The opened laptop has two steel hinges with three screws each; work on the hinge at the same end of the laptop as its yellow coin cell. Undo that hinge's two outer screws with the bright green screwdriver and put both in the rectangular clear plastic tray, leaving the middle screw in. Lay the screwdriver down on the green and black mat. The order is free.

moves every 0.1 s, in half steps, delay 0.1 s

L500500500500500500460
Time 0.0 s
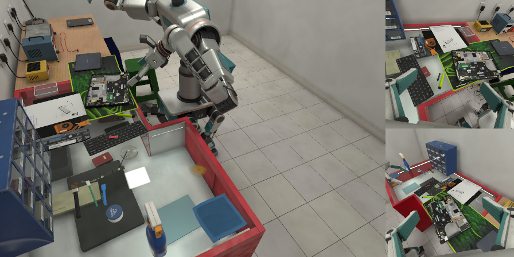C543 R385596591481553418402489516144e367620698 L440634483428568514513493599144e540655466

L498514499500500500460
L494536500499502502460
L486568497497504503500
L482592498496504505460
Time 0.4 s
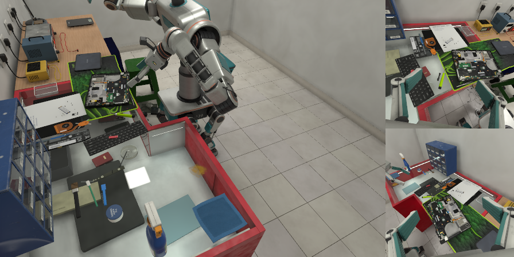C543 R385596591481553418402489516144e367620698 L440638483428568514514494599114e540657466

L478610496494504504472
L478618496494506504500e516592561
L478620496494506504500
L478616496496506505500
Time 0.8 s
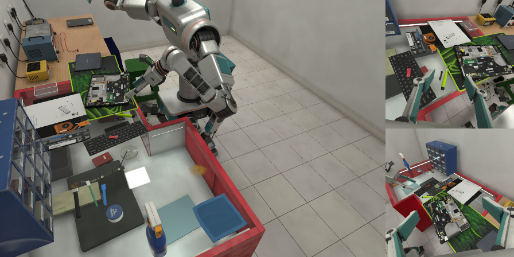C543 R385596591481553418402489516144e367620698 L436656482426566515517497598075e543671474

L482598498497504503500
L485576499497502503500
L491548497
L496526499
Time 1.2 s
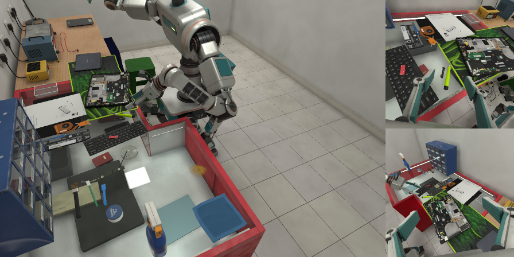C543 R385596591481553418402489516144e367620698 L433672482425564515520499598075e546683484

L498510499
hold
hold
L498502499500500500460
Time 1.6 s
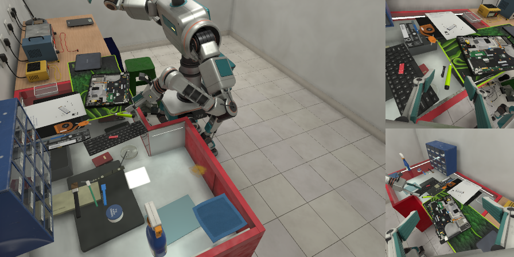C543 R385596591481553418402489516144e367620698 L432675482425564515519500598075e547684486

L490514503500500500460
L481530506500500500460
L473546509500500500460e488524517
L471556511500500500481e487530523
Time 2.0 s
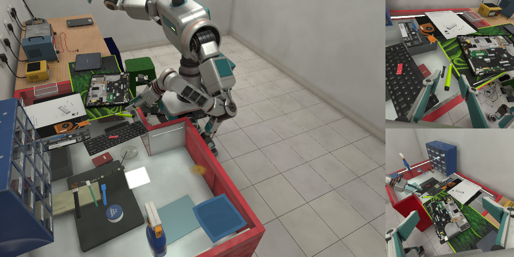C543 R385596591481553418402489516144e367620698 L430678482425564515520500598035e546685487

L475554510e491528524
L482550508e496522522
L490542503e501518522
L495538502
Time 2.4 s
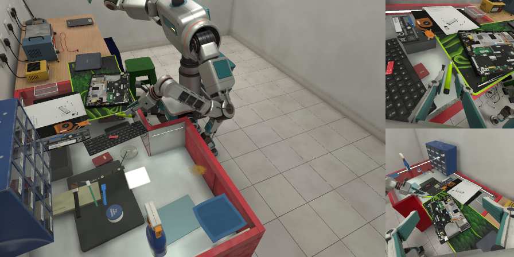C543 R385596591481553418402489516144e367620698 L426687484425564515520500598028e545690491

L496524501
hold
L500504500
hold
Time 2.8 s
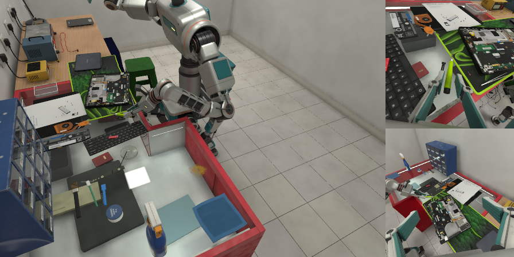C543 R385596591481553418402489516144e367620698 L426690484425564515520500598028e545692493

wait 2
L500502500
L500504500
L500506500
L500506500
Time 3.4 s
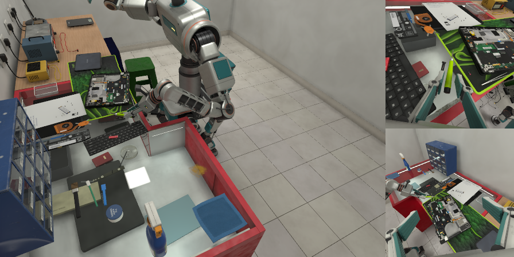C543 R385596591481553418402489516144e367620698 L426691484425564515519500598028e545692493

L500506500
L500506500
L500506500
L500506500
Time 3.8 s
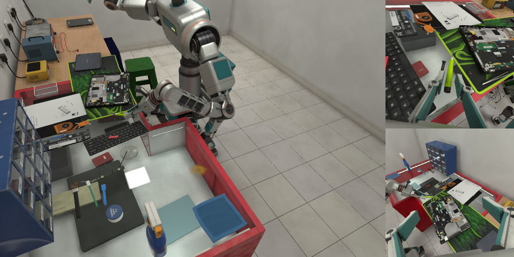C543 R385596591481553418402489516144e367620698 L426692484425564515519500598028e545692494

L500506500
L500508500
L500500500
hold
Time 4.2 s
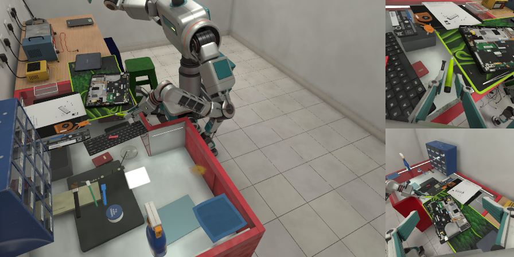C543 R385596591481553418402489516144e367620698 L426692484424564515519500598028e546692494

hold
hold
hold
hold
L500500500500500500490
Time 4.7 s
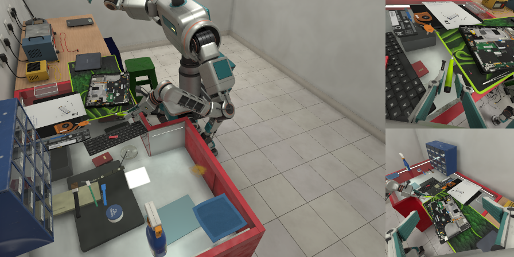C543 R385596591481553418402489516144e367620698 L426692484425564515519500598028e546692494

L500500500500500500490
L500500500500500500473
hold
hold
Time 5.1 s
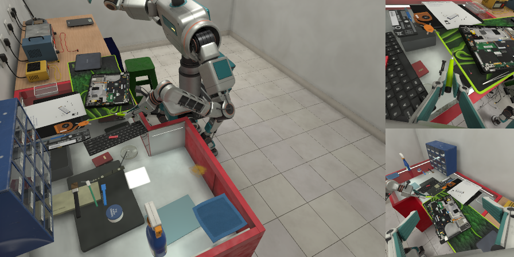C543 R385596591481553418402489516144e367620698 L426692484425564515519500598014e546692494

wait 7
R499514491501496504460 L499482502
R497530480500490506460 L497462503
R495552466500482513460 L492436510
R492566459501478515460 L482420521501500498500
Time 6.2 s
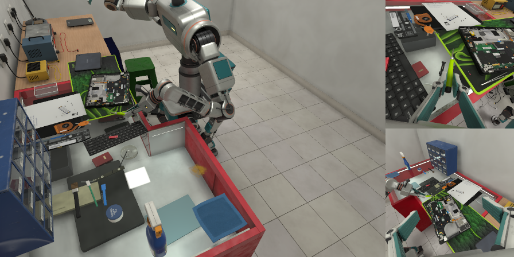C543 R385598590482553417402487513140e367621697 L426690484425564515519500598014e545691492

R492576452500474517460 L468410542506498489500e432450424
R493580449500472519460 L456412558513496481500e400434411
R492586446500470519460 L449430571518494473500e378426413
R489586447501470522460 L446450574522492468500e368428429
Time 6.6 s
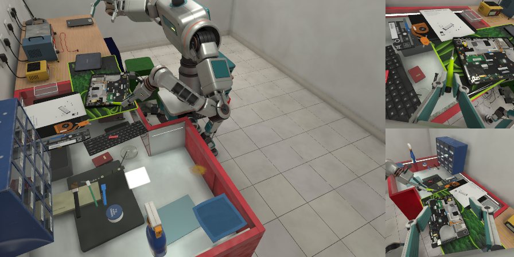C543 R384612581490552415403476497070e367635696 L420674492429569516517495598014e529680477

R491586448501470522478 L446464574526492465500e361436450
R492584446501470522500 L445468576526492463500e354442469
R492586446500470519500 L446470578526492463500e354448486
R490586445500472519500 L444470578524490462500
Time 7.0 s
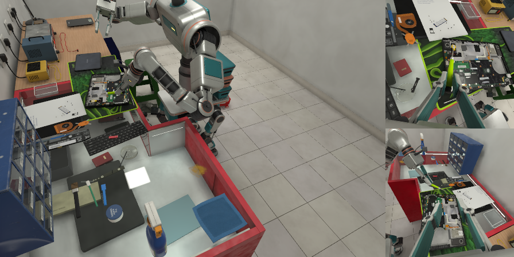C543 R383625573498552415408465482040e368643694 L412668503442579522511480597014e511671470

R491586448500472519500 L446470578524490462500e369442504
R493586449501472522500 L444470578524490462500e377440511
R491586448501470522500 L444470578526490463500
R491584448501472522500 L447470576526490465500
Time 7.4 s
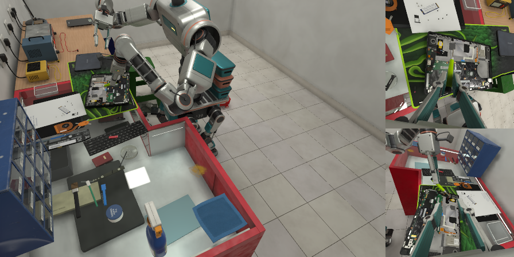C543 R381640564506552415417455466040e370651690 L402663516460586531498465594013e488661470

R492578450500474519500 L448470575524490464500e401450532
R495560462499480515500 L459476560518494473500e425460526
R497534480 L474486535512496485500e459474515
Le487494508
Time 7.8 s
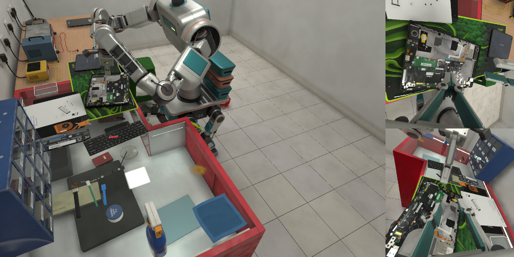C543 R379653555514553417429447454040e371656685 L394658529477588542485455588000e470652476

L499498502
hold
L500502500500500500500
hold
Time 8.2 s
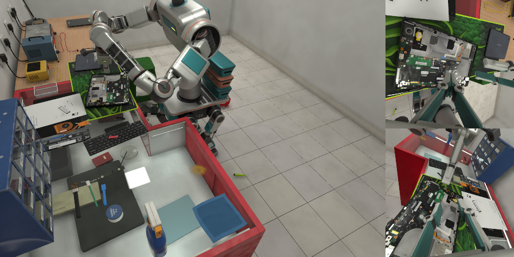C543 R379655554515553417431445453040e371656685 L393657530478587544483453586000e468652476

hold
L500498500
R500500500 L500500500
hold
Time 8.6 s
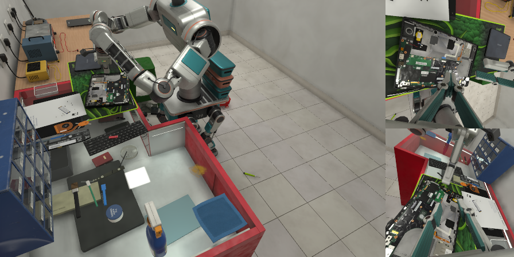C543 R379655554515553417431445453040e371656685 L392658530479587543483453587000e468651476

R499496502 L498498493497498501540
R497486508 L497488473493492502540
R493470514 L493478449488484504540
R491456520 L490466422481474506540e524446468
R489444526 L486458403476468508531e530434464
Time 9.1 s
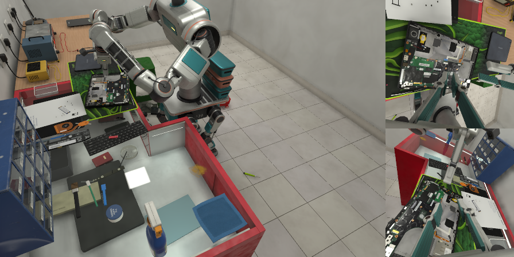C543 R379652556515553417431446453040e371654686 L392655525475589538479456587037e470647474

R485434529 L486454393471466509500e534424464
R484428532 L484452390471464509500e536422466
R483424534 L485452388471464509500e534422472
R483424534 L485450388471464509500e532422476
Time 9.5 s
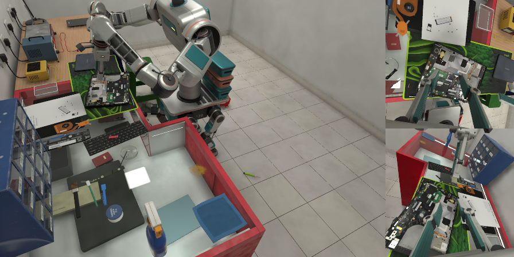C543 R376641561515553417431445453040e369647688 L389648507465592518463469587054e476634468

R483424534 L485450388471464509500e530424481
R483424534 L487448389471464509500e529424485
R486424533 L487450389471464509500e529424489
R485424535 L488450387471464509500e524426494
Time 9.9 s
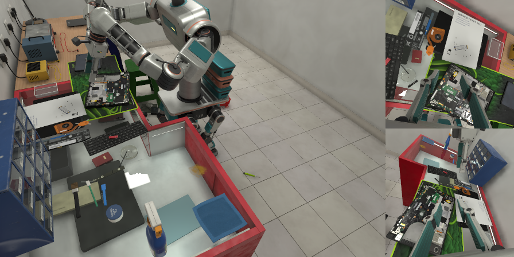C543 R373628567515554417431445453040e367640691 L386639488459591494446481582054e481621465

R483424534 L487450389471464509500e524422498
R485424535 L487450389471464509500e518428502
R484424532 L485448388469464510500e514426507
R486424533 L487448389469464510500e509430512
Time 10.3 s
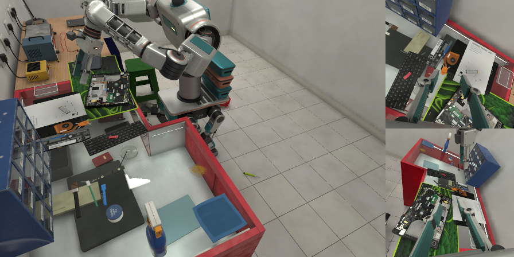C543 R371616572515553417431445453040e367634692 L384632471458587474432489573054e484611465

R484426532 L487448389471464511500e507428515
R484430532 L486450391471464509500e499430521
R485438529 L487450393471466509500e493432525
R489448524 L490456405474470508500e487444525
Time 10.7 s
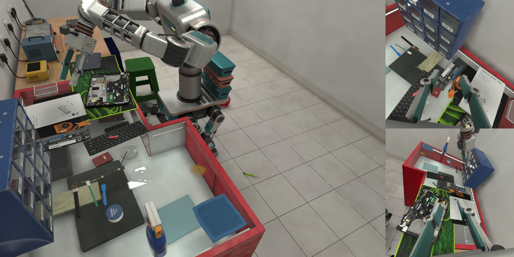C543 R368603578515553417431445453040e367626694 L382623452462578451418496558054e485599467

R492458516 L491462424478476507500e487454523
R496472511 L496474447485482505500e491466518
R496486505 L496486471e494482511
hold
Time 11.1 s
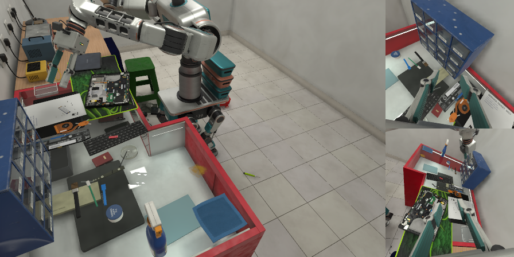C543 R367596581515553417431445453040e367621694 L380616438468569436410500544054e483590471

R500498500
hold
hold
hold
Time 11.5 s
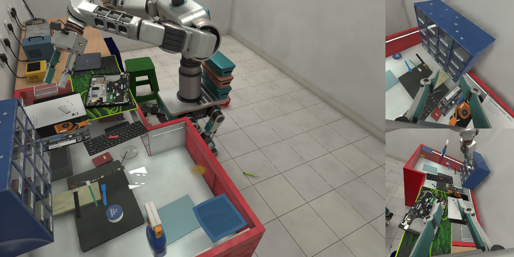C543 R367595581515554417431445453040e367620694 L380616436469568434409500543054e482589472

hold
L499502502
L499502502
hold
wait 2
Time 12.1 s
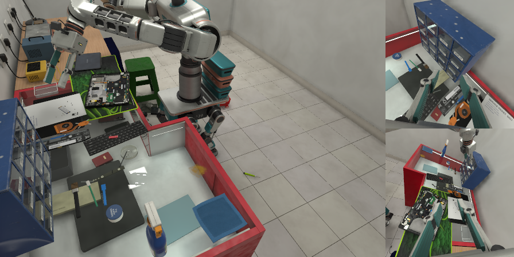C543 R367595581515553417431445453040e367620694 L380616436469568434410500543054e482589472

hold
R498508499 L498510499
R494524498501500498500e494516506 L496528499501500498500e492524493
R492544497e485532505 L495548496e488544485
R491562497501500496500e476548506 L493568495501500496500e487562476
R489570496501500496500e473562505 L493576495e487570472
